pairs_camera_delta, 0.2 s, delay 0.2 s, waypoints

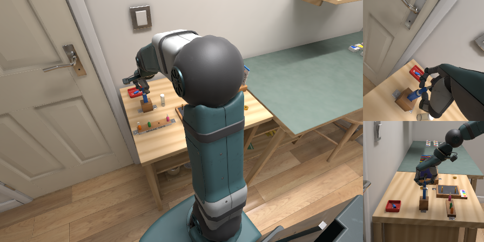R -165 -128 773, 0 66 75, -43 -68 60, 0, tips 10 37 106, 26 54 108, 6 45 69. Camera 1424, 0 -66 -75

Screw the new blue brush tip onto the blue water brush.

position x=+0 y=+0 z=+0 rotation rx=+0.0 ry=+0.1 rz=+0.0 thumb thumb_x=+7 thumb_y=+4 thumb_z=-2 index index_x=-4 index_y=-5 index_z=-3 middle middle_x=+0 middle_y=+0 middle_z=-1
